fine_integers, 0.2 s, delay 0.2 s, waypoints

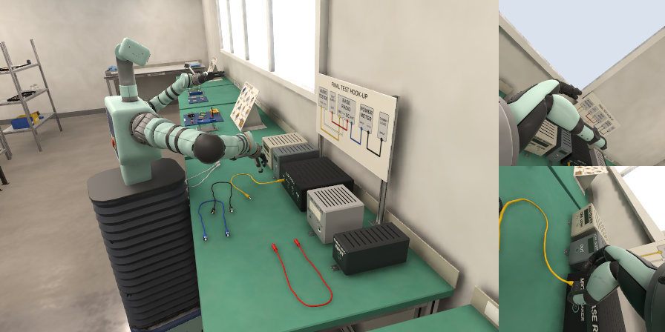R 458 -287 966, 25 -12 -96, 71 70 9, 15, tips 14 20 91, 14 59 91, 6 37 62. L 467 194 1312, -2 -98 18, -100 2 3, 81, tips 13 10 103, 18 -89 104, 3 -89 105. Base. Camera -135 -1375 1553, 40 82 -42, 88 -46 -7
45775,-28743,96634,11263,26315,-245,1523,1404,2000,9055,1396,5913,9148,566,3654,6234,46719,19404,131163,10803,-10644,12497,8060,1269,1026,10333,1784,-8897,10428,342,-8946,10526,0,0,0

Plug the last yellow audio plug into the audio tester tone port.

40692,-27829,95238,16851,23853,-976,1517,1385,1987,9029,1398,5979,9113,568,3660,6208,46690,19373,131184,10846,-10650,12518,8060,1267,1024,10334,1784,-8896,10429,342,-8944,10527,5,-6,4
